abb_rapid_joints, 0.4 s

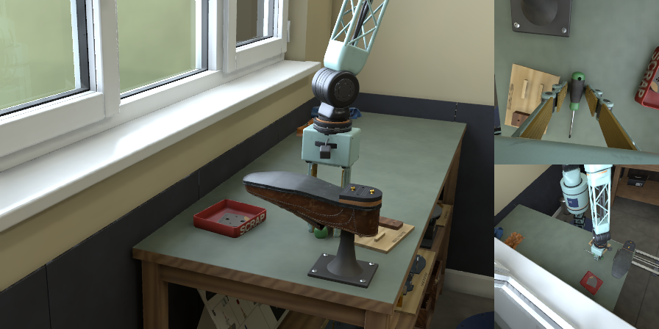R joints -31 55 106 2 18 137, 679 390 806, 0 2 -100, 95 -31 0, 50. Torso joints 213. Base. Camera 692 1876 1429, 12 -94 -31, -99 -13 2
MoveAbsJ [-30.7,55.2,105.9,2.0,18.2,136.7], vmax, fine, tool0;
g_MoveTo 50.2;
Set_torso [212.8];
Set_base [0.0,0.0,0.0];

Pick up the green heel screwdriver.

MoveAbsJ [-30.7,55.2,105.9,2.0,18.1,136.7], vmax, fine, tool0;
g_MoveTo 10.2;
Set_base [0.0,0.1,0.0];
